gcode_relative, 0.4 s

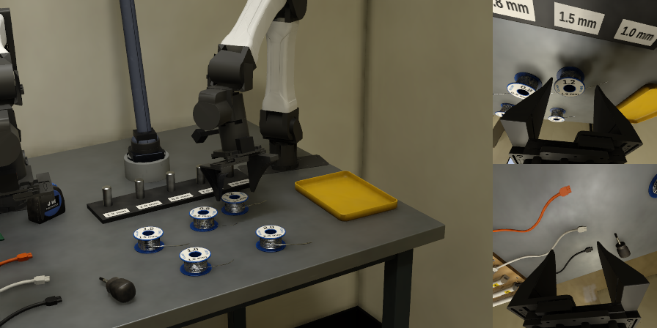R 399 -294 120, 1 6 -100, 1 100 6, 75. L 236 130 35, 25 7 -97, -18 98 3, 75. Camera 1683 -306 688, -89 28 -37, 31 95 -2

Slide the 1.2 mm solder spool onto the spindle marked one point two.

T2 G91 G1 X3.9 Y-3.8 Z-11.2 A-0.8 B-0.8 C0.2 S75.0
